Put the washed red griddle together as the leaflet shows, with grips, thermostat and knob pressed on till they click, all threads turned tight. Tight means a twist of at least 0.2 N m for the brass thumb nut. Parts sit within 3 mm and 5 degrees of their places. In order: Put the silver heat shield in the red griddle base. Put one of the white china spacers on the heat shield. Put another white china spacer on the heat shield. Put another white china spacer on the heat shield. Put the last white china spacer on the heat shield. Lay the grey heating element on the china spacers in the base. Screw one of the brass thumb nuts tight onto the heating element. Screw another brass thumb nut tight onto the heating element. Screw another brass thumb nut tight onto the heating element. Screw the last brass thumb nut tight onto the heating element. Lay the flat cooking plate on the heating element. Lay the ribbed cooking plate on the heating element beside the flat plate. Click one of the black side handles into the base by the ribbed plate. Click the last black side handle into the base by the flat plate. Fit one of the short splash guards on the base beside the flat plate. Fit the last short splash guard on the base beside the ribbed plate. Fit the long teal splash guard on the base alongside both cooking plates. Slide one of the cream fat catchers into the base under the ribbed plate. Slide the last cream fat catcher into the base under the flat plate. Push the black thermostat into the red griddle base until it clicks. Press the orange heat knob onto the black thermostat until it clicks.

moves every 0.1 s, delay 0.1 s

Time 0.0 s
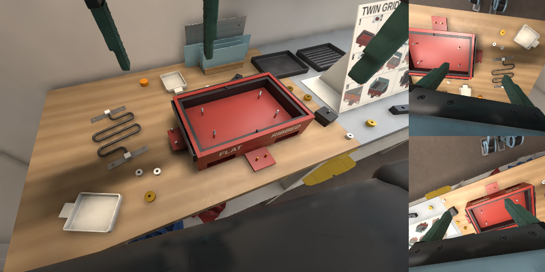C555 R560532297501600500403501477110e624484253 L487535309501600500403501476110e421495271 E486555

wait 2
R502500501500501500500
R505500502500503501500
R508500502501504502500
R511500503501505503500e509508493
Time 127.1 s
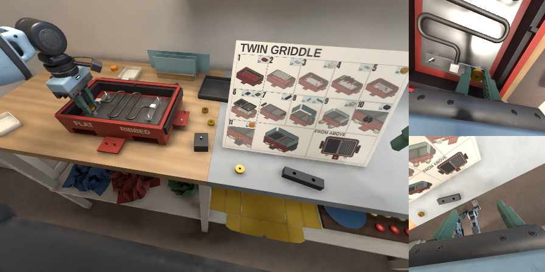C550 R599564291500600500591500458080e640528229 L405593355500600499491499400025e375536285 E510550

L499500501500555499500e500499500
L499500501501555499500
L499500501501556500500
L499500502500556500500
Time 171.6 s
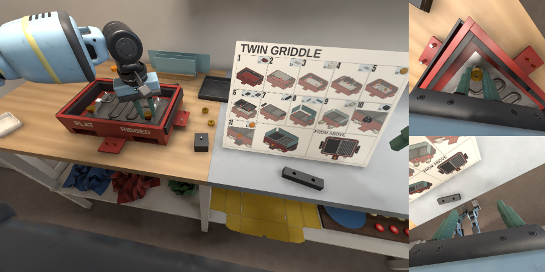C550 R599564291500600500591500458080e640528229 L455593347500600500403500477023e394532300 E510550

L501500501500555500500e500499500
L501500501500555500500
L501500501500555500500
L502500501500555501500
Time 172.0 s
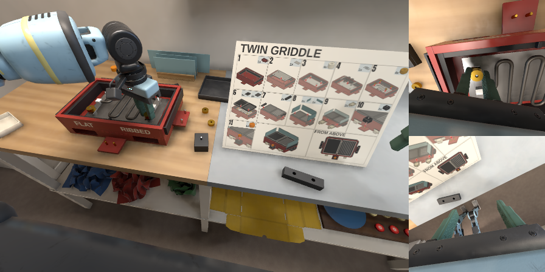C550 R599564291500600500591500458080e640528229 L454593347500600500417500556023e394532300 E510550

L502500501500555501500e502499501
L502500501500555500500
L502500501500556500500
L502500500500555500500
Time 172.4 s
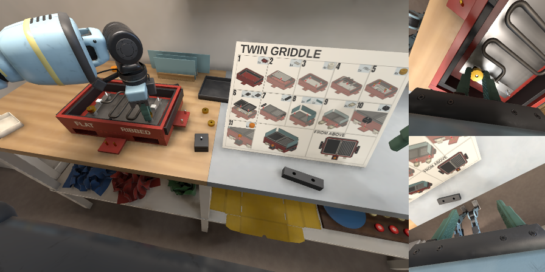C550 R599564291500600500591500458080e640528229 L454593348500600500476500597023e394533300 E510550

L502500500500555500500e500499500
L502500500500556500500
L502500500500556500500
L502499499500555500500
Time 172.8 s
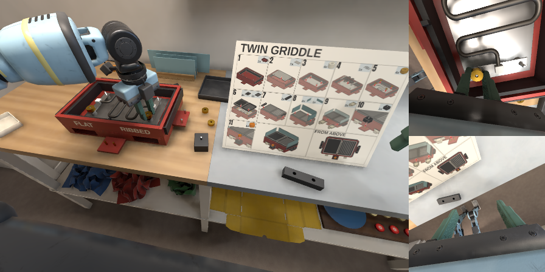C550 R599564291500600500591500458080e640528229 L454592348500600501565499576023e394534300 E510550

L502499499500555500500e500500500
L502499499500555501500
L502499499500555501500
L502499499499555500500e502499501
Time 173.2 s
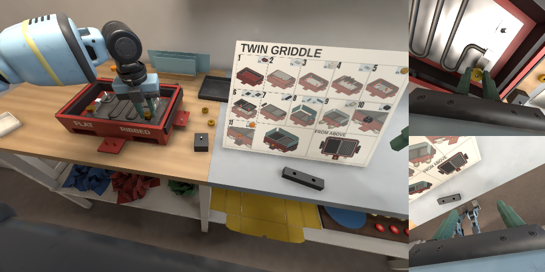C550 R599564291500600500591500458080e640528229 L455592348500600501600500503023e394535300 E510550

L501499499499548500510
L501499499500509500500
L500500499500467500500
L500500500500448500500e500499500
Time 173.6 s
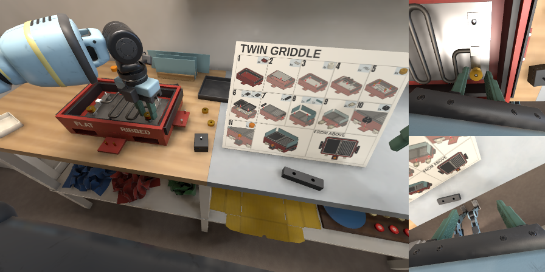C550 R599564291500600500591500458080e640528229 L455593348501600500595500469033e394535300 E510550

L500500500500446500500
L501500500500446500500e501496500
L500500500500445500500
L500500500500444499500
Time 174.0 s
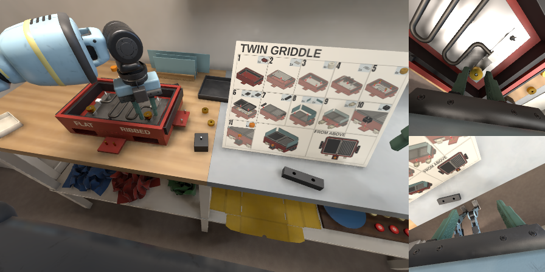C550 R599564291500600500591500458080e640528229 L455592348500600500592500539033e394534300 E510550

L500501500500445499500e500498500
L500500500500445500500
L500500500500444500500
L500500500500445500500e501496500
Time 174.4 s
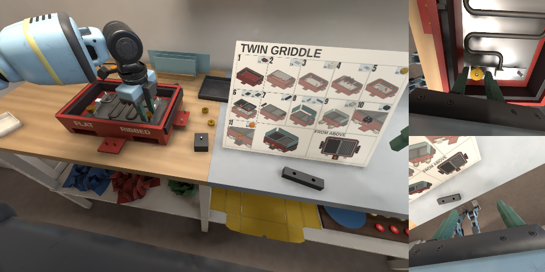C550 R599564291500600500591500458080e640528229 L455592348500600501533499594033e394534300 E510550

L500500500500446500500
L500499500500445499500
L500501500500445499500e500498500
L500500500500445500500
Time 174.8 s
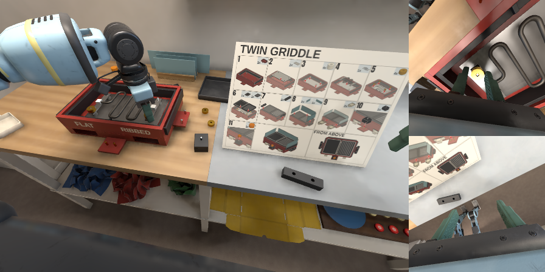C550 R599565291500600500591500458080e640528229 L455593348500600500443500582033e394533300 E510550

L500499500500445500500
L500499500500445500500e499497499
L499501500500445500500
L500500500500445500500
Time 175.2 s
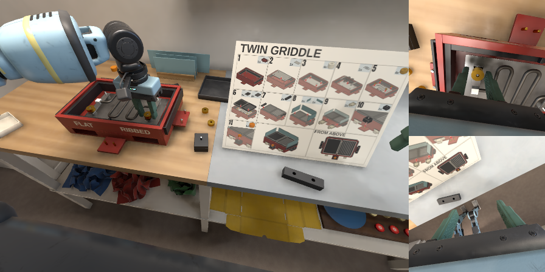C550 R599564291500600500591500458080e640528229 L455592347500600500401500513033e395532300 E510550

L500500500500445499500e500496500
L500500500501445499500
L500500500501445500500
L500500500500445500500e501498501
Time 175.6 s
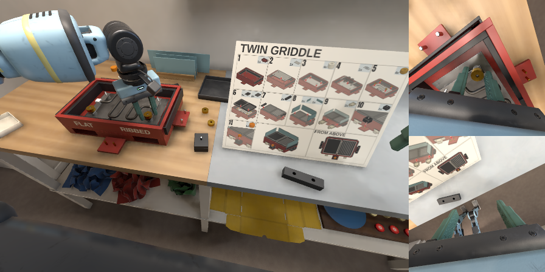C550 R599564291500600500591500458080e640528229 L455592348500600501424500435033e395531300 E510550

L500500500500449499500
L500500500500468499500
L500500500500489500500
hold
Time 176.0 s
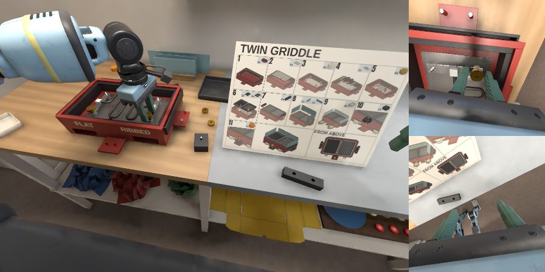C550 R599564291500600500591500458080e640528229 L455593348500600500474500403033e395531300 E510550

L500500500500500500500
hold
L500500500500496500500
L500500500500477500500e501495500
L500500500500464500487
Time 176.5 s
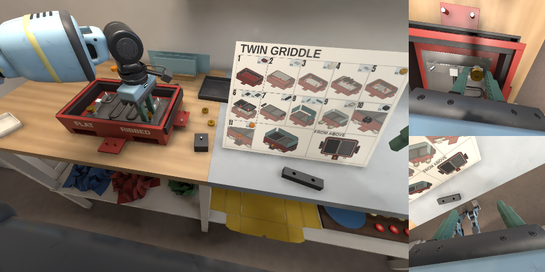C550 R599564291500600500591500458080e640528229 L455593348500600500475500403033e395531300 E510550

L500500500500494500500
L500501500500533500500
L500501500500552500500e499502501
L500501500500556501493
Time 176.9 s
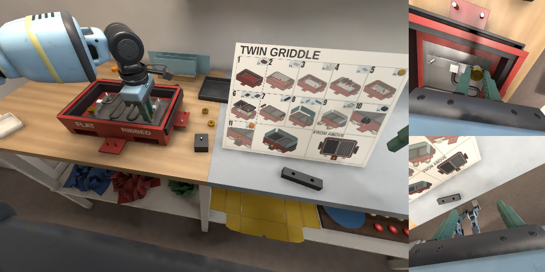C550 R599565292500600500591500458080e640529229 L455593348500600500482500402025e395531301 E510550

L500501501500556501504
L500501501500556500500e500501501
L500501501500556500500
L500501501500556500500
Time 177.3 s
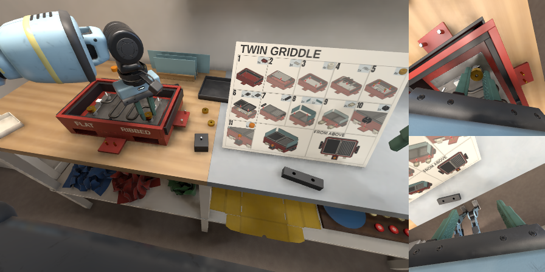C550 R599564291500600500591500458080e640528229 L455592347500600500415500447025e395531300 E510550

L501501501500556500500e501501501
L501501501500556501500
L501501502500556501500
L502501501500556500500
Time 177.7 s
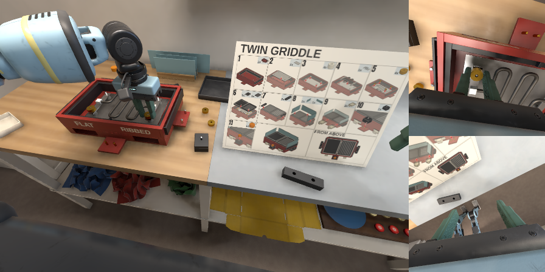C550 R599564291500600500591500458080e640528229 L455592347500600500404500528025e394532300 E510550

L502501501500556500500e500500500
L502501501500555500500
L502501501500556500500
L503501501500556500500
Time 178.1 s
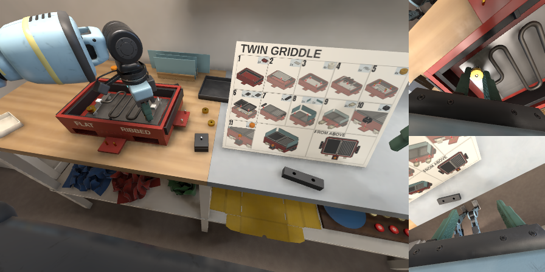C550 R599564291500600500591500458080e640528229 L454592348500600500456500590025e394533300 E510550

L503501500500556500500e500500500
L503501500500555499500
L503501500500556500500
L503501499500557500500e501503501
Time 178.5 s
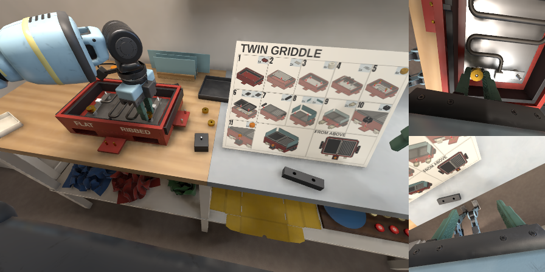C550 R599564291500600500591500458080e640528229 L454592348500600501537499593025e394533300 E510550

L503501499499557500500
L503501499499556500500e500501500
L502501499499556500500
L502500499499556500500
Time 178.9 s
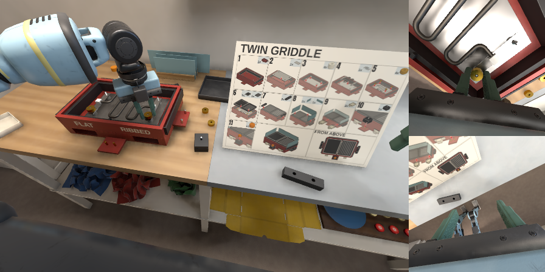C550 R599564291500600500591500458080e640528229 L454592348500600501590500544025e394535300 E510550

L502500499500556500500e500501500
L502500499500548500510
L501500499500510500508
L501500499500469500500e500499500
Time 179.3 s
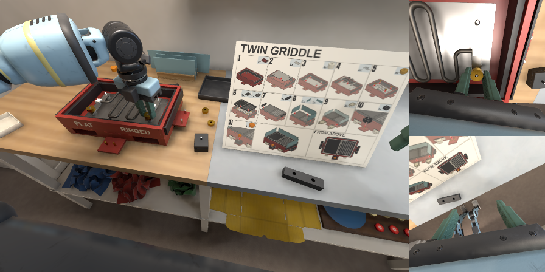C550 R599564291500600500591500458080e640528229 L455593348501600500591500458028e394536300 E510550

L500500500500449500500
L500500500500445500500e499497499
L500500500500444499500
L500500500500445499500
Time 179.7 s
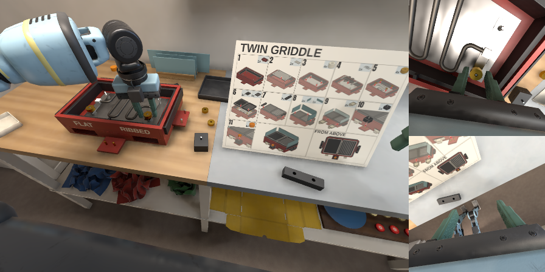C550 R599564291500600500591500458080e640528229 L455592348500600500598500519033e394534300 E510550

L500500500500446500500e501497500
L500501500500445500500
L500501500500445500500e502496501
L500501499500445500500
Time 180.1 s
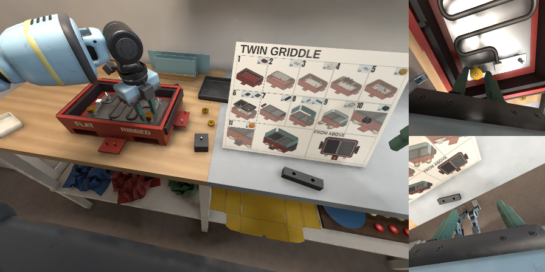C550 R599564291500600500591500458080e640528229 L455593348500600501560499580033e394535300 E510550

L501498500500445499500
L500499500500444499500e499497499
L499501500500445500500
L500500500500446500500
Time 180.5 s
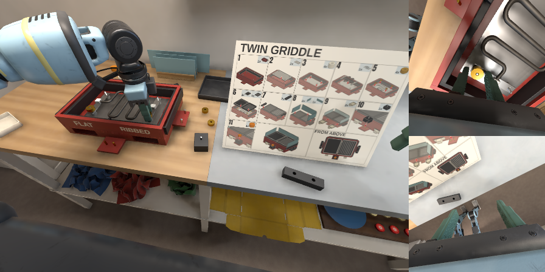C550 R599564291500600500591500458080e640528229 L455592347500600501470500595033e394533300 E510550

L500500500500445500500e501496500
L500500500500448499500
L500500500500468499500
L499501500500489500500
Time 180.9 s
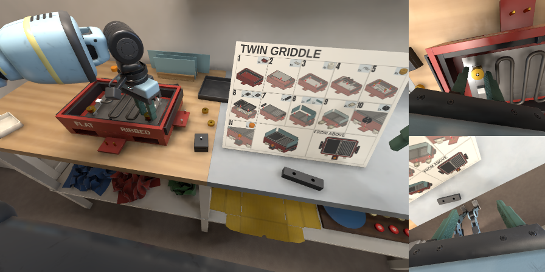C550 R599564291500600500591500458080e640528229 L455593348500600501411500545033e394532300 E510550

hold
hold
L501500500500523500467
L501500500500547500500e501501501
